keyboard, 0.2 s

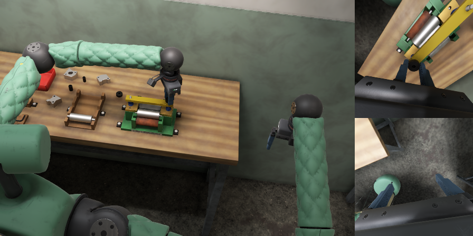R 429 993 731, 0 100 0, 97 0 -25, 110. L 29 1078 1027, 0 100 0, -37 0 93, 28. Base. Camera 1228, 4 76 65, 100 -6 0

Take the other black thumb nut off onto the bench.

L> q6 x11
